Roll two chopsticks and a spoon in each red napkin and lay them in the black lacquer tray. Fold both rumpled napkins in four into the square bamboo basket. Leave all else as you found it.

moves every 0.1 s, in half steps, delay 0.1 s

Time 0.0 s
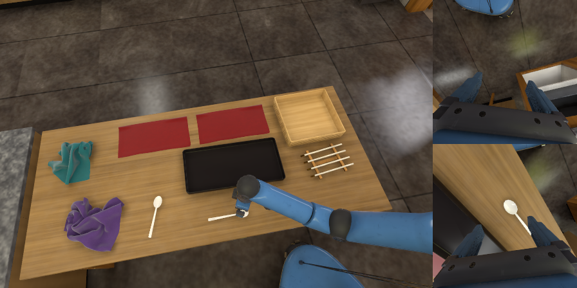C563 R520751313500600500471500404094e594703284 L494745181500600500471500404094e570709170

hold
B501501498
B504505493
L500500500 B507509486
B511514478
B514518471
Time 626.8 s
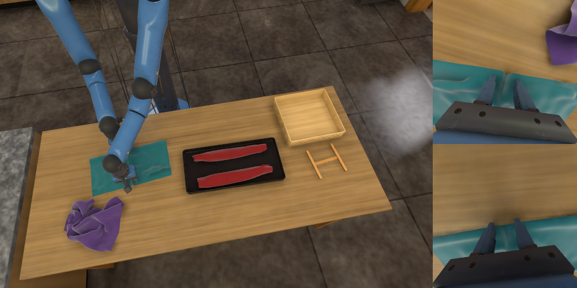C563 R381776386500600500596500528038e349708458 L393775344499600502404500472039e422692414

R500504502500500500497
L500506502502500500497
R500504500502500500497
hold
hold
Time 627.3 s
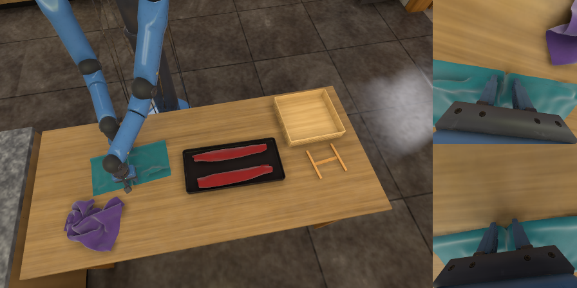C563 R382776386500600500596500527033e349708458 L393775344499600502404500472033e422691414

hold
R498504500500500500497 L502506502500500500497
hold
R500504502500500500497 L502506502500500500497
hold
R500504500502500500497 L500506500502500500497
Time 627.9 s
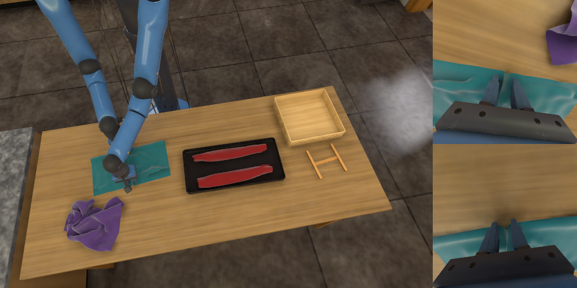C563 R381776386500600499596500527027e349708459 L393775344499600502404500472028e422692414

hold
R498504500502500500497 L502506500500500500497
hold
R500504502500500500497 L502506502500500498497
hold
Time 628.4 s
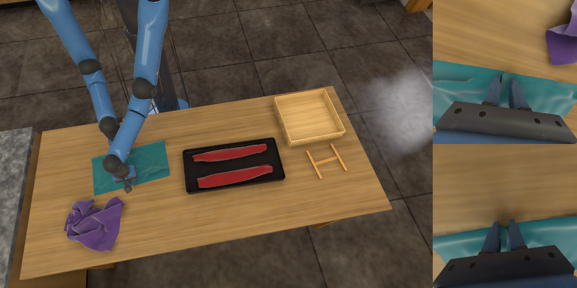C563 R381776386500600500596500527018e349708458 L393775344499600502404500472020e422692414

R500504500502500500497 L500506502500500500497
hold
R500504502500500500497 L502506502502500500497
hold
R500504500502500500497 L502506502500500500497
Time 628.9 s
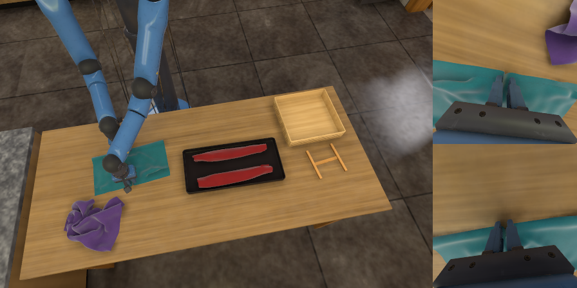C563 R381776386500600499596500527013e349708459 L393775344499600502404500472015e422691413

hold
R500504502500500500497 L502506502502500498497
hold
R498504500502500500497 L502506500500500500497
hold
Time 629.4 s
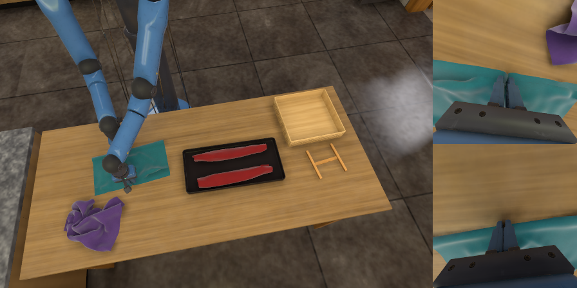C563 R382776386500600499596500527002e349708458 L393775344500600502404500472006e422692414

L502506500500500500497
hold
hold
R498504500500500502506
hold
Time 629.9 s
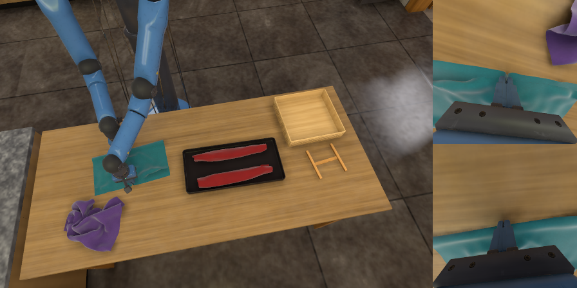C563 R381776386500600499596500528002e349708458 L393775344499600502404500472003e422692414

L500506502500500500506
hold
hold
L502506500500500498506
hold
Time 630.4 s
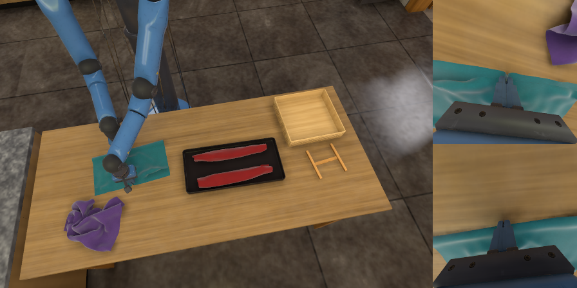C563 R381776386500600499596500528002e349708458 L393775344499600502404500472004e422692414

L500506500502500500500
hold
R500504500502500500500 L502506500500500500500
hold
hold
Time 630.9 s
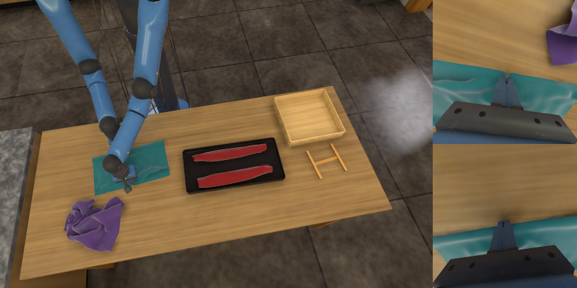C563 R381776386500600500596500528002e349708458 L393775344499600502404500472004e422692414

R498498500500500500492 L500500502500500500492
R498492502 L500494500
R500482500 L500484500
R500474500 L500472500
R500468502 L500468502498500498500
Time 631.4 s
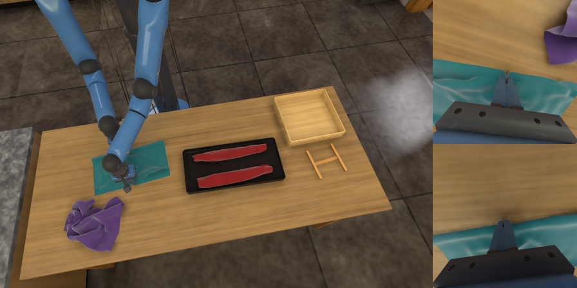C563 R381772386500600500596500528002e349708459 L393772344499600502404500472003e422693415

R500466502 L500466502
R500466500 L500466502
R500466500 L500468500500500500500
R500468500 L500470500
R500472500 L500472500
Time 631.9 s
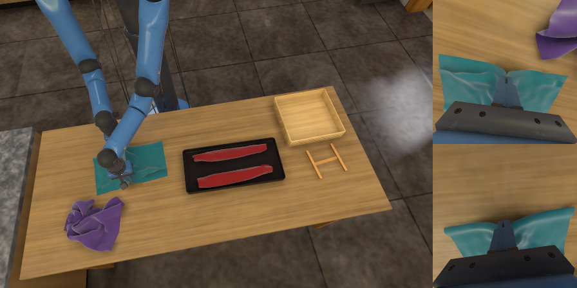C563 R381764386500600499596500528002e348708459 L393764345500600501404500472003e423695418

R500478500 L500478500498500500500
R500486500 L500486500
R502494500 L500492500
hold
R500500500
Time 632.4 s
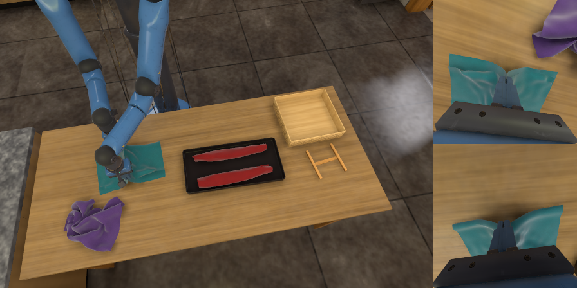C563 R381760386500600500596500528002e349708459 L393759345500600500404500472003e423696419

hold
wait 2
R500494502 L500496500
R500482502e500482500 L500482500e500482500
R500466502e500464500 L500466500e500464500
R500454500e500456498 L500452500e500456500
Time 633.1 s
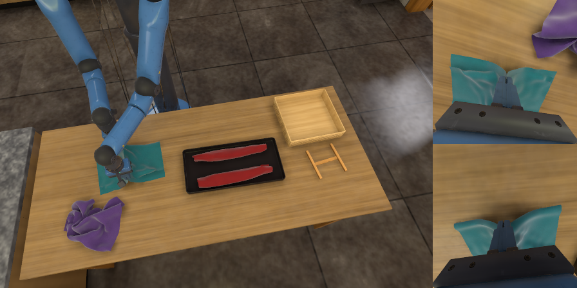C563 R381758386500600500596500527002e349707459 L393758344500600500404500472003e423694419

R500450502e500458498 L500448502e500458500
R500450500e500458498 L500450502e500458500
R500458500e500458498 L500460500e500458500
R500470500e500460500 L500472500e500458498
Re500474500 L500486500e500474498
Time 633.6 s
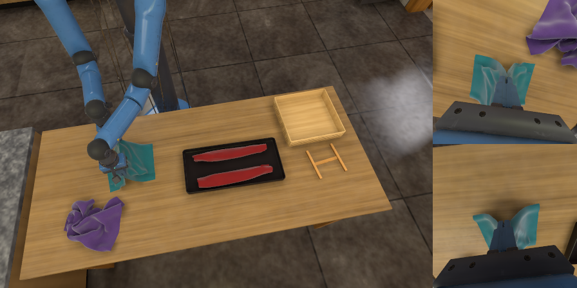C563 R381744386500600500596500528002e349693459 L393744345500600500404500472003e423680418

hold
hold
hold
hold
hold
R498490500500498500500 L502490500
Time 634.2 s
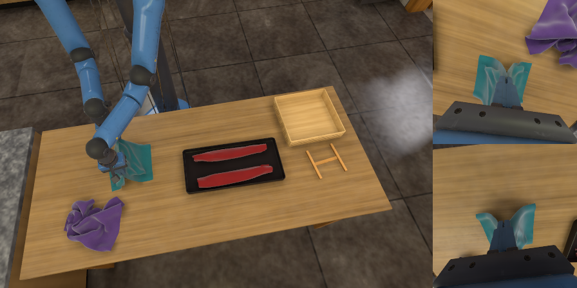C563 R381743386500600500596500528002e349692459 L393743344500600500404500472003e423679418

R496480500500496502500 L504480502500498502500
R494466498500492504500 L504466502500494504500
R492454496498488506500 L506456502498490506500
R488452494496484510500 L512454504496484508500
R484456492494478512500 L516456508494478512500
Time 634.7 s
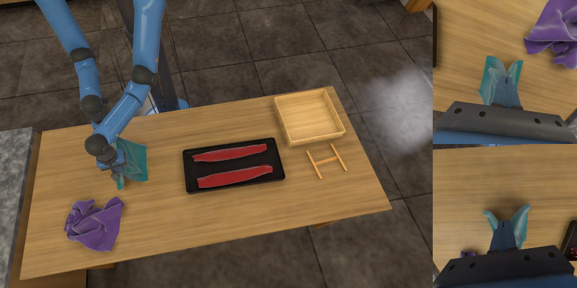C563 R380735385497600498594504534002e349691458 L394735345496600498406496466003e426681421

R482458490494474514500 L516458510494474514500
R482460490492472516500 L518462510494472514500
R482462488492470516500 L518462508492472514500
R480464488492470514500 L518462508492472514500
R482464484492472512500 L514464512492470512500
